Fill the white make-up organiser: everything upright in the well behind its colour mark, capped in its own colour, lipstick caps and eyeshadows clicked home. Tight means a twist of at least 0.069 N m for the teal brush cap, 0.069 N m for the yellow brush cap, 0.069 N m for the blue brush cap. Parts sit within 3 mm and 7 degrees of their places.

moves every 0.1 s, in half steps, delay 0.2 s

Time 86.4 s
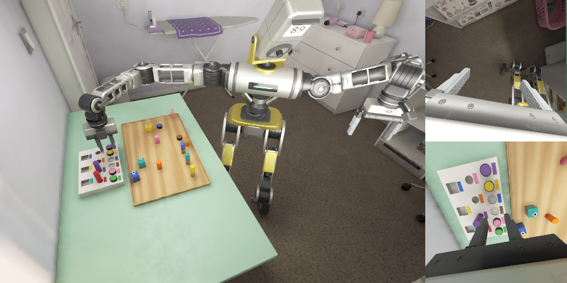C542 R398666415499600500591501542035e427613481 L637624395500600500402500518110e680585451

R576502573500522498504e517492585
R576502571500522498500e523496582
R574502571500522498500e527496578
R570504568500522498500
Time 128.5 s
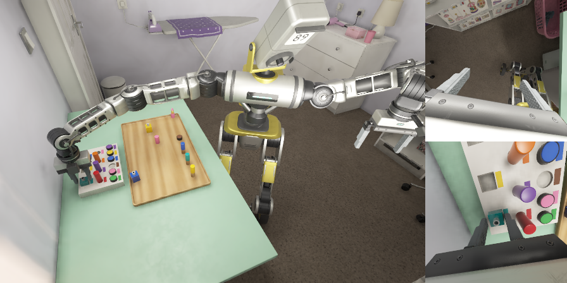C542 R376682385500600500592500540038e425619438 L635623379500600500401500514110e676586436

R549438513500494500500
R573466518500492500500
R591488524500490500503
R601500524502490498500
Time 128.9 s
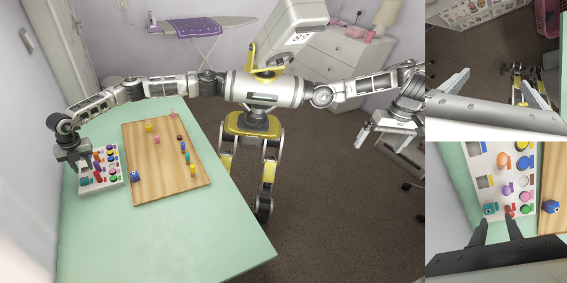C542 R383668387500600499590501543038e423614446 L635623379500600500401500514110e676585436

R603502524500490498500
R601504524500490498500
R599508524500490498500
R591520522500490498500
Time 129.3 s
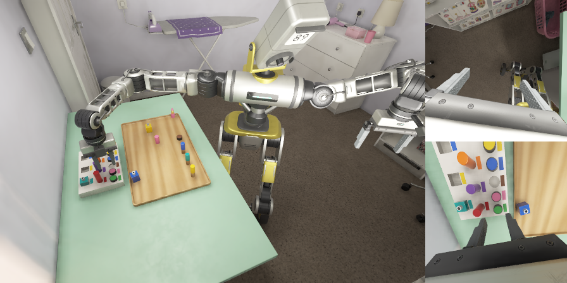C542 R404667392499600500587501550041e422612461 L635623379500600500401500514110e676585436

R575532517500492498500
R545536511502494498500
R520534503
R506520500
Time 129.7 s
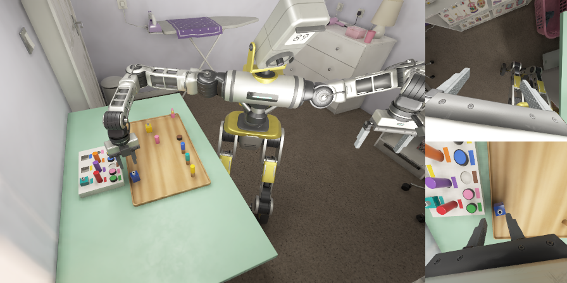C542 R422672396499600500583501555041e423611468 L635623379500600500401500514110e676585436

hold
R500500500
hold
R498502500
R498512500
R500526500
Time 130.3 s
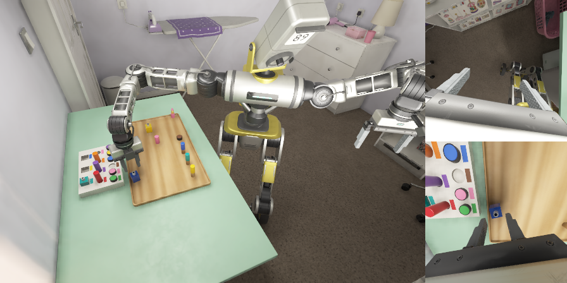C542 R423675396500600500583500556041e423611468 L635623379500600500401500514110e676586436

R500544500
R500556500
R500548500
R500534500
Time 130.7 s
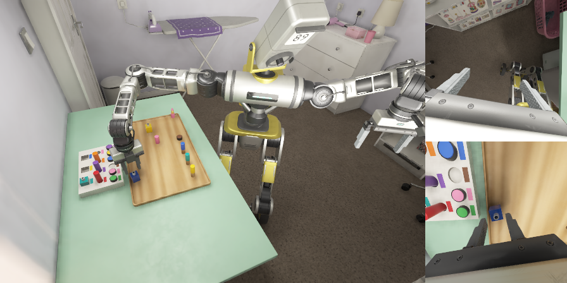C542 R423681396500600500583500556041e422611467 L635623379500600500401500514110e676586436

R500516500
hold
hold
R500500500500500500460
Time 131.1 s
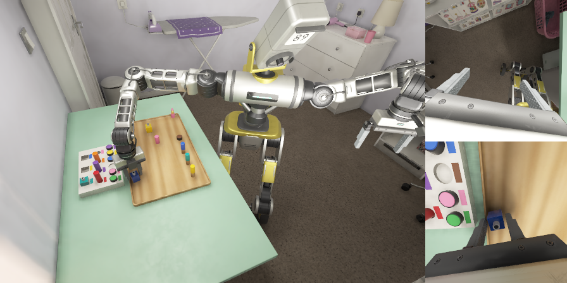C542 R423688396500600500583500556041e422613465 L635623379500600500401500514110e676586436

hold
hold
hold
hold
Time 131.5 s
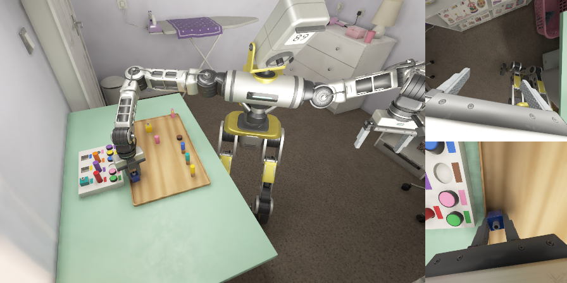C542 R423688396500600500583500556029e422612465 L635623379500600500401500514110e676586436

hold
R500486500
R498468502
R488442503498502500500
R475426509500506500500
R455422517500506500500
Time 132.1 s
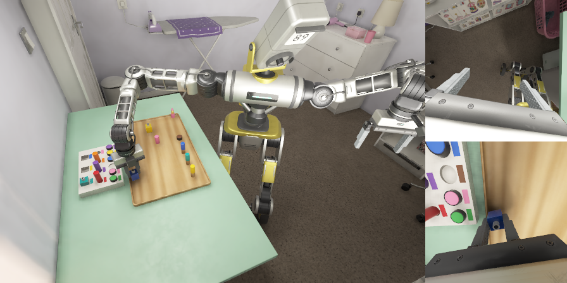C542 R422684396500600500583500556029e422612466 L635623379500600500401500514110e676586436

R436428524500506500500
R420440529500508500500e503498522
R412456533500508500500e501502514
R408472534500506500500e499504510
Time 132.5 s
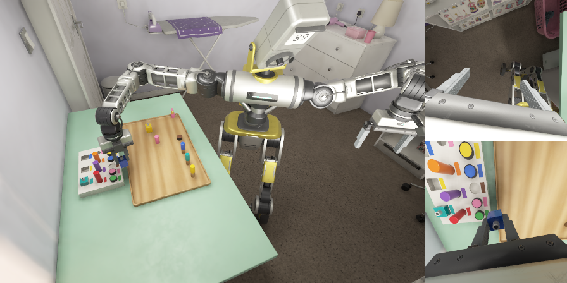C542 R412668400500600499585500552029e423609471 L635623379500600500401500514110e676586436

R404482536500506500500
R402492536502506502500
R402500536502508502500
R402502536500508502500
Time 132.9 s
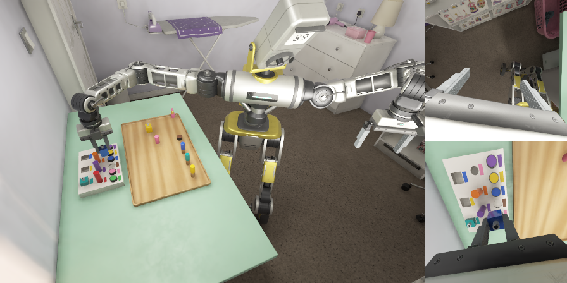C542 R391662408501600499588499547029e424610473 L635623379500600500401500514110e676586436

R402504536500506502500
R406516532500506502500
R416534529500506502500
R445560519502504502500
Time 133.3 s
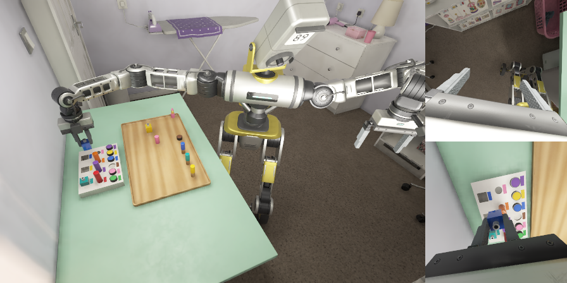C542 R371662416501600499590500543029e423611468 L635623379500600500401500514110e676586436

R478578507502502502500
R494568500
R498544500
R500520500
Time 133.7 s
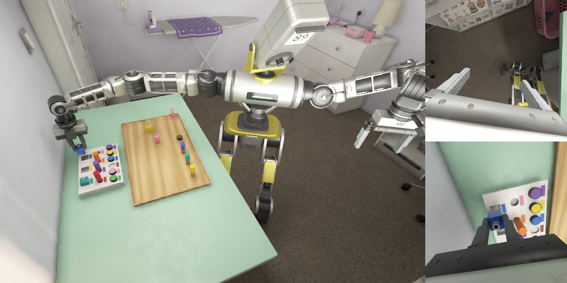C542 R361676420500600500592500540029e422614458 L635623379500600500401500514110e676586436

R502506500
hold
hold
hold
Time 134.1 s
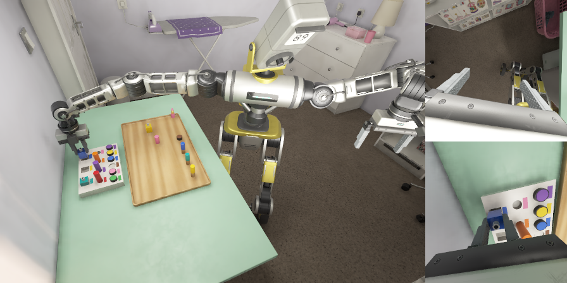C542 R361680420500600500592500540029e422615458 L635623379500600500401500514110e676586436

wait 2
R500506500
R500514500
R500518500
R500518500
hold
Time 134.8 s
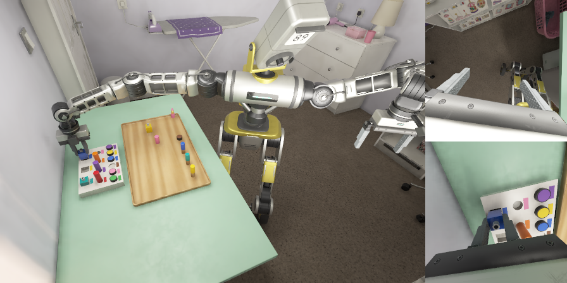C542 R361681420500600500592500540029e422615457 L635623379500600500401500514110e676586436

hold
hold
R500510500
R500518500
R500518500
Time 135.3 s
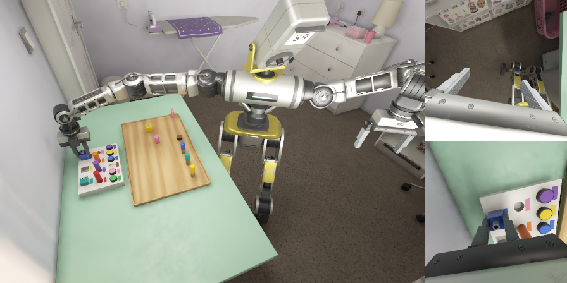C542 R361683420500600500592500540029e422616457 L635623379500600500401500514110e676586436

R500510500500500500510
R500504500500500500509
hold
hold
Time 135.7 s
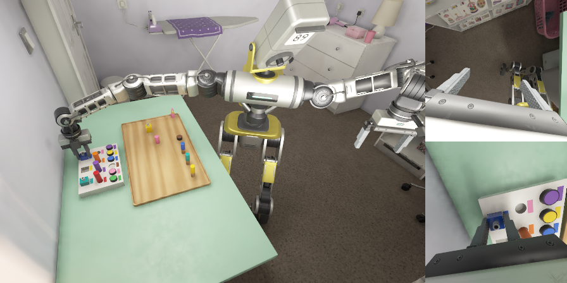C542 R361686420500600500592500540039e422617456 L635623379500600500401500514110e676586436

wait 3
R500482500
R502462498
R512436493
R527422482
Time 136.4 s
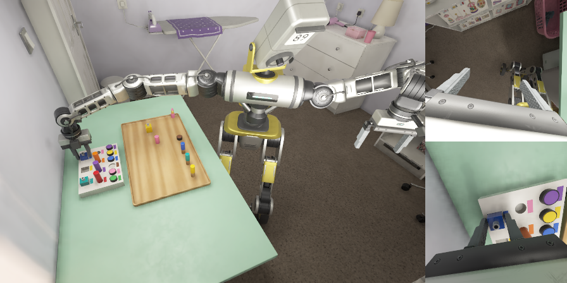C542 R361685420500600500592500540038e422616456 L635623379500600500401500514110e676586436

R552426467
R575444452
R587464445
R592478441
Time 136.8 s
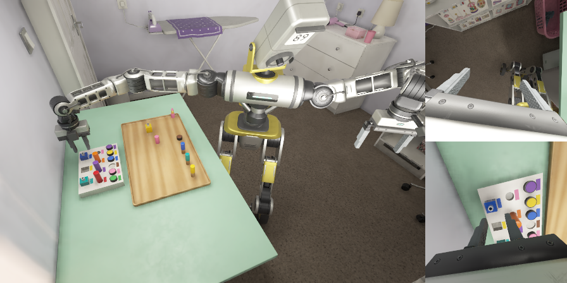C542 R367671416500600500592500540038e422612463 L635623379500600500401500514110e676586436

R594490440
R596496438
R596500438
R596502438
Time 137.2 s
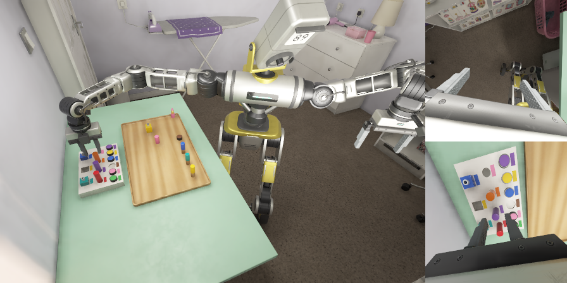C542 R386665403499600500592501540038e422611466 L635623379500600500401500514110e676585436

R596500440
R596500440
R594500440e499506452
R594500438e501506444
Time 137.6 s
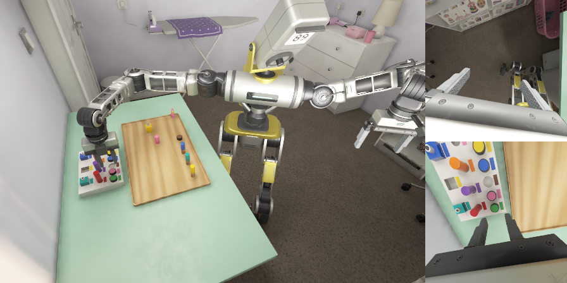C542 R407665390500600500592500540038e422612460 L635623379500600500401500514110e676585436

R594500438e506506436
R596500440500500500503e510508432
R596500440
R594500440
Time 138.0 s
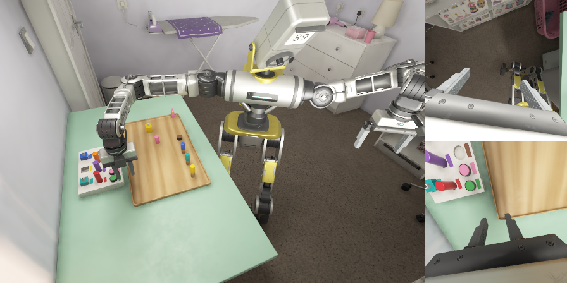C542 R427665376500600500592500540038e423614448 L635624379500600500401500514110e676586436

R594500440
R594500440
R596500438
R596500438
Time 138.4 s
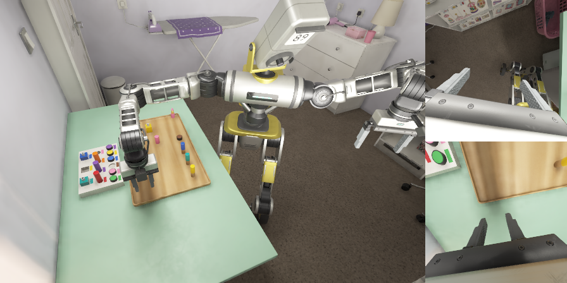C542 R447665363500600500592500540041e427616432 L635623379500600500401500514110e676586436

R594500440
R594500440
R594500440e565494426
R594500440
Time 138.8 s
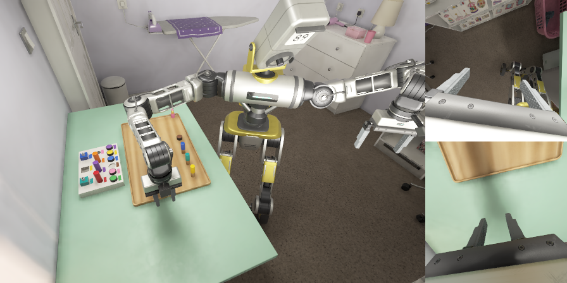C542 R468665350500600500592500540041e436618414 L635623379500600500401500514110e676586436

R590504441
R583510447
R558520463
R533524478
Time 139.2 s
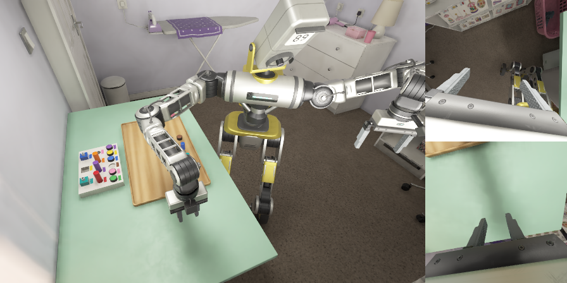C542 R488665337500600500592500540041e452617398 L635623379500600500401500514110e676586436

R513518491
hold
hold
hold
